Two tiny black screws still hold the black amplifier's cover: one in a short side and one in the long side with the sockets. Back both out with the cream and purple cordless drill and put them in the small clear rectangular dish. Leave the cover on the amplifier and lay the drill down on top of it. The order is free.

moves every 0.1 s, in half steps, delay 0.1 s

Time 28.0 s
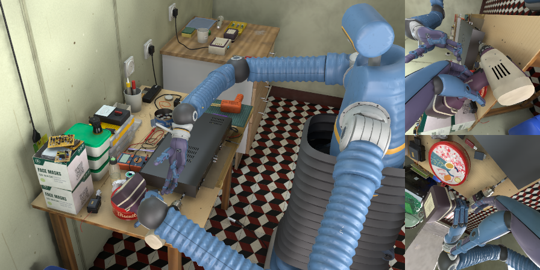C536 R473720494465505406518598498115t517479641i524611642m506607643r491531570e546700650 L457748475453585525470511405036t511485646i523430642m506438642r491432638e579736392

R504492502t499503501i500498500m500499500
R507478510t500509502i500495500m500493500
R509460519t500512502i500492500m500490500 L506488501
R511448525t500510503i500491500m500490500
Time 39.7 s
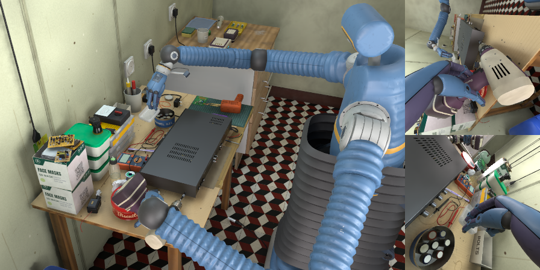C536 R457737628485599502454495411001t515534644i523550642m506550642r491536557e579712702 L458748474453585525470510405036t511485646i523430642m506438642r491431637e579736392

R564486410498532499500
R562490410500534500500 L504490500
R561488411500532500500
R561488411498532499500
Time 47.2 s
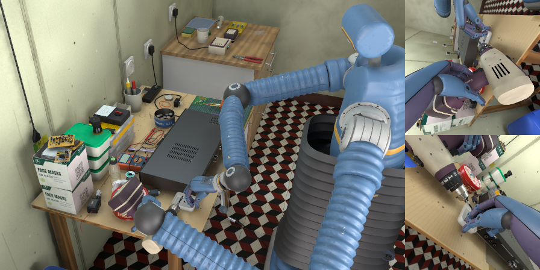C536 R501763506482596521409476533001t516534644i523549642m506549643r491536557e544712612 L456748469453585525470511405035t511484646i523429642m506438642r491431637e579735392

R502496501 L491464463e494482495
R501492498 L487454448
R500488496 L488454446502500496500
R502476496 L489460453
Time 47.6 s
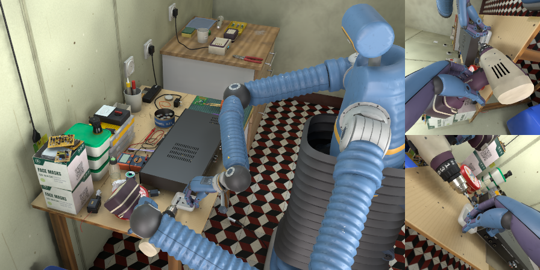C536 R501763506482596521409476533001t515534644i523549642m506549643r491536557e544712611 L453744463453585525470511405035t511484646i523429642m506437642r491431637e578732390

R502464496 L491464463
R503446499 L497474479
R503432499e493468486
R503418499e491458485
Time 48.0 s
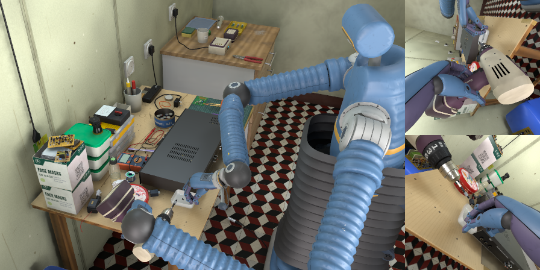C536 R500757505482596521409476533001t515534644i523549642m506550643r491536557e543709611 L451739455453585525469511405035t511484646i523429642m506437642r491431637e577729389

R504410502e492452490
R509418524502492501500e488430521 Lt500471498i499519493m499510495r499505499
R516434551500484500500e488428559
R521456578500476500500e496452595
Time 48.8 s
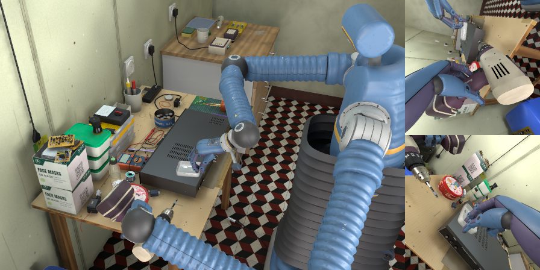C536 R506734523478596517404476513000t515534644i523549642m506550643r491536557e542690636 L451739455453585525470511405036t510484645i524430641m506437642r491431637e577729389

R520492591500468500500e532494625
R517494587500466500500e539496621
R516498585501466498500e547520619
R514498584501466498500
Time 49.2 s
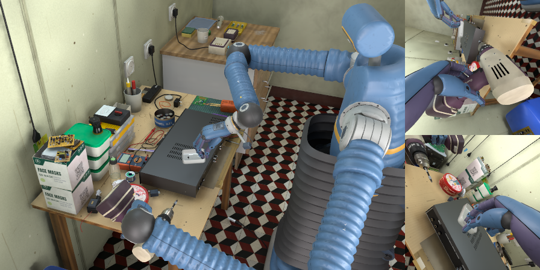C536 R510733541474596512404475490000t515534644i523549642m506550643r491536557e549687663 L451739455453585525470511405036t510484645i524429641m506437642r491431637e577729389

R512498583498466499500
R512498583498466499500
R514498584500466500500e571496608
R514498584500466500500t501508499e577488606 Lt502470499m500510496r499506498
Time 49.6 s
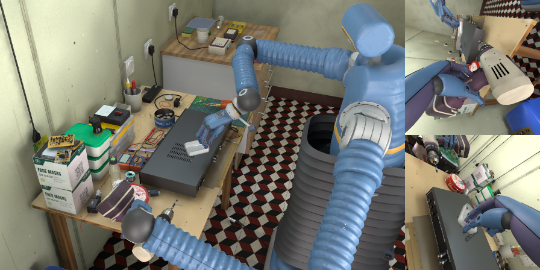C536 R512734558472596505409476467000t515534644i523549642m506550643r491536557e563691688 L451739455453585525470511405036t510484645i524429641m506437642r491431637e577729390

R512498583500466500500e582490600
R512498583498464499500e587490593
R512498583498464499500e588482587
R514500584498466499500e587478578
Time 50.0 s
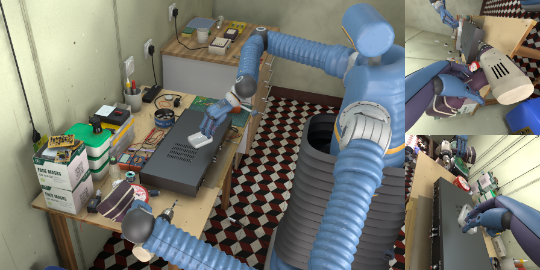C536 R515734575472596498420475445000t515534644i523549642m506549643r491536557e580688709 L451739455453585525470511405034t511483646i524429641m506437642r491431637e577729389

R512500583501466498500
R512496583501466498500
R512500583500466500500
R511500585498466499500
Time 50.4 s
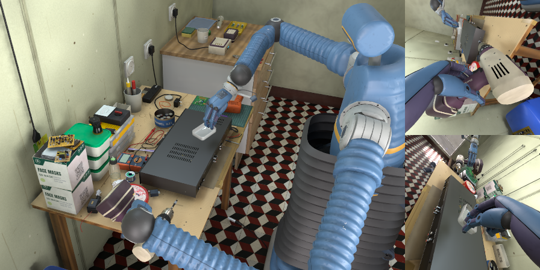C536 R517734591474596492436476427000t515534644i523549642m506549643r491536557e599681724 L451739455453585525470511405034t511483646i524429641m506437642r491431637e577729390

R512500587498466499500
R513504590500470500500
R516512593500474500500e567506531
R518518590500480500500e563522527
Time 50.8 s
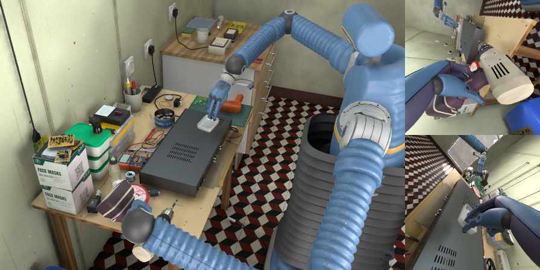C536 R520735609476596485455475414000t515534644i523549642m506549643r491536557e616676734 L451739455453585525470511405034t511483646i524429641m506437642r491431637e577729390

R516522580500484500500e555530523
R513528561501488498500
R509532542501492498500
R506532520
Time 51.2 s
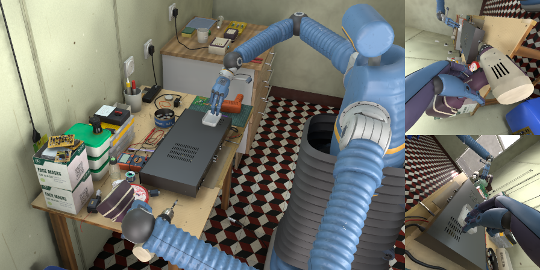C536 R523740625478596482465475410000t515534644i523549642m506549643r491536557e629681739 L451739455453585525470511405034t511483646i524429641m506437642r491431637e577729390

R505526509500498500500
R504512502
Rt500506500i499497499m500496498
Rt500502500i500499499m500499499
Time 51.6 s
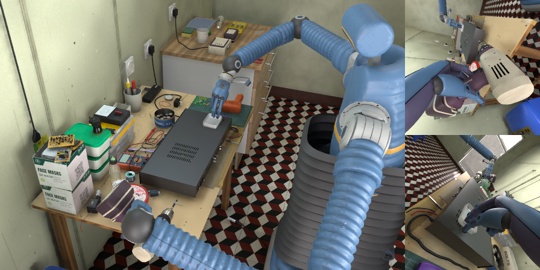C536 R524746628479596482467475409000t515534644i523549642m506549643r491536557e631684739 L451739455453585525470511405034t511483646i524429641m506437642r491431637e577729390

Rt500499500i500501500m500501500
hold
Rt500499500i500501500m500501500
Rt500499500m500501500
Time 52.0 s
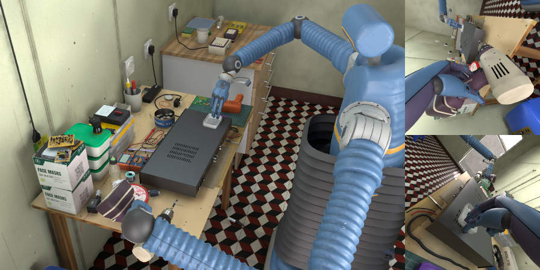C536 R524746627479596482467476409003t515533644i523551643m506551643r491536557e631684739 L451739455453585525470511405034t511483646i524429641m506437642r491431637e577729390

Rt500496501i500503500m500503500
Rt500492501i500506500m500506500r500498504
Ri500507500m500507500r500496507
Rt500495500r500496508
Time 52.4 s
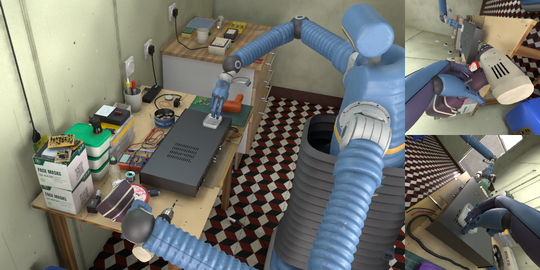C536 R524746627479596482467476409010t515529645i524554643m506554643r491536558e631684739 L451739455453585525470511405034t511483646i524429641m506437642r491431637e577729390

Rr500499507
Rt500497499m500501499r500499505
Rr500500504
Rt500498500
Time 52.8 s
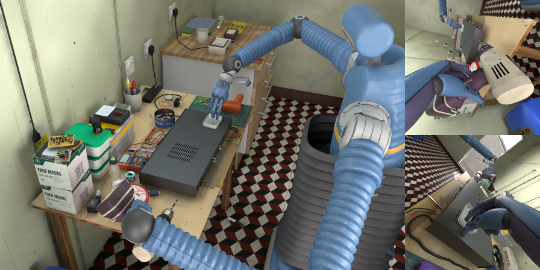C536 R524746627479596482467476409019t515525644i524559643m506559643r491532568e631684739 L451739455453585525470511405034t511483646i524429641m506437642r491431637e577729390

Rr500500501
Rt500497500 Lt501473499i497520493
hold
hold
hold
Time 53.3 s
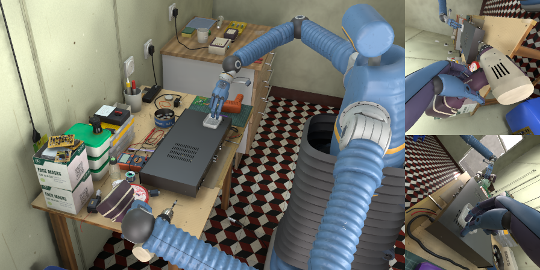C536 R524746627479596482467476409020t515524644i524559643m506559642r491532570e631684739 L451739455453585525470511405033t511481647i523429641m506437642r491431637e577729390

hold
R502494501 L504484500
R502486501e499514497 L504476500e496500509
R501476503e503522495 L504464500503500499500e493498515
R503464503501500503500t500501500e505516494 L506452501e492492516
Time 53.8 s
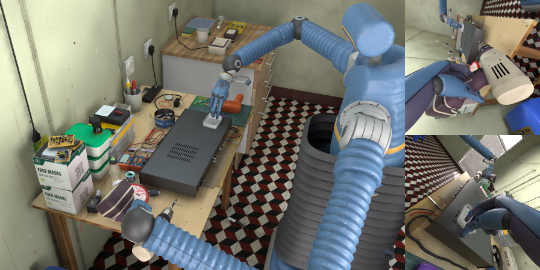C536 R523745627479596482467476409022t515522644i524559643m506559642r491532570e631685739 L450738455453585525470511405032t511480647i523429641m506437642r491431637e577729390

R504458502t500502500e503508493 L506448501e492486518
R503450499e502500490 L504442500e490478517
R502442501e502494490 L504432500t500476498e488470516
R504450502e501488489 L506442501e491470514
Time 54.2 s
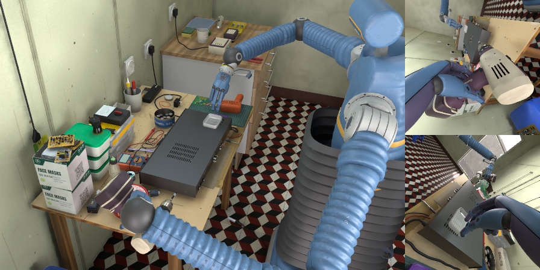C536 R523735627478596482467476409020t515524644i524559643m506559642r491532570e633686738 L451728455452584525469511405032t511480647i523429641m506437642r491431637e576726393

R504456502e500484491 L504448502e494470513
R502456501e498482490 L504450502e494468513
R502456501e498480490 L504446500e495466511
R502456501e500478491 L504448500e495466511
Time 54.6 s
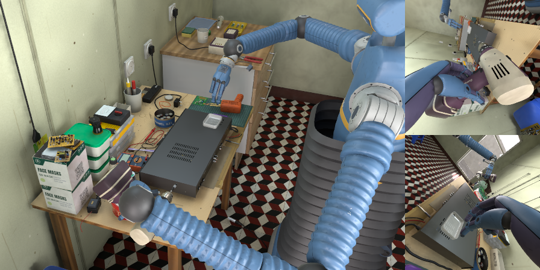C536 R523726628478596482467476409020t515524644i524559643m506559642r491532570e635683737 L451719455452584525469511405033t510481647i523429641m506437642r491431637e575719395

R504456502e500478491 L504448500e495466511
R504458502e500476491 L504448500e495466511
R504456502e498476490 L504446500e496464509
R502456501e498476490 L506448501e496464509
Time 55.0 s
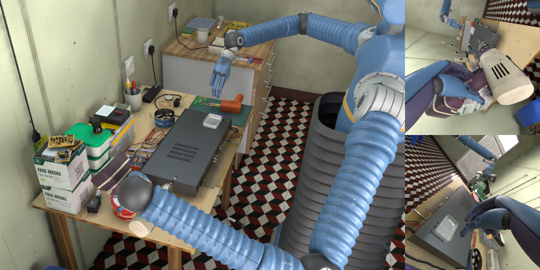C536 R523717628478596482467476409020t515524644i524559643m506559642r491532570e636677735 L451710455452584525470511405033t510482647i523429641m506438642r491431637e575712396

R502454501e498476490 L505446503e496462509
R502456501e498474490 L504446502e496462509
R504456500e498476490 L504444500e493462510
R504454502e498476490 L504446500e493462510
